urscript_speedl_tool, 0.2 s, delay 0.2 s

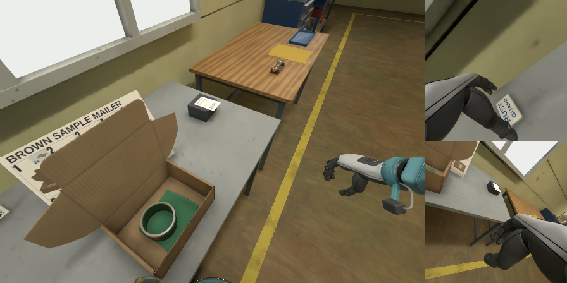R 339 454 250, 0 100 0, -34 0 94, 32, tips 15 23 124, 21 71 125, 4 70 125. L -742 593 239, 1 100 0, 92 0 -40, 94, tips 15 8 124, 21 -101 125, 4 -101 125. Base. Head 0 48. Camera 1466, 0 74 67, 100 0 0

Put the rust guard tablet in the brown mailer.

speedl(in_tool([0.000, 0.000, 0.000, 0.00, 0.00, 0.00]), a=5) # right
rq_move(167) # right
set_thumb([0.000, 0.000, 0.000]) # right
set_index([0.000, 0.000, 0.000]) # right
set_middle([0.000, 0.000, 0.000]) # right
speedl(in_tool([0.001, -0.002, 0.046, 0.00, 0.00, 0.00]), a=5) # left
rq_move(6) # left
set_thumb([0.000, 0.000, 0.000]) # left
set_index([0.000, 0.000, 0.000]) # left
set_middle([0.000, 0.000, 0.000]) # left
set_base([0.000, 0.000, 0.00])
set_head([0.00, 0.00])
